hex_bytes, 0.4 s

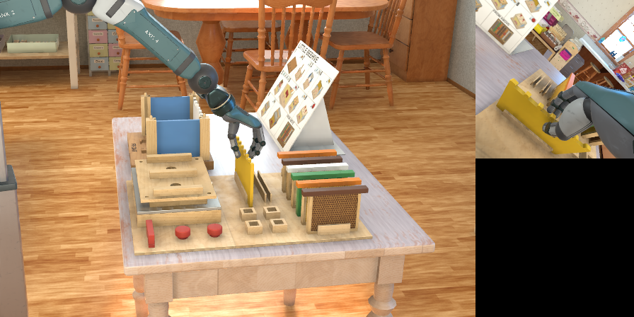R 33 684 1768, 0 100 0, 98 0 18, 19, tips 15 30 124, 24 63 125, 6 64 126. Base. Camera 804, 1 37 93, 100 -2 0

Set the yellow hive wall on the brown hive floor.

8087FA7FF800800800EAC80083F8008007B88008007B4800800800800
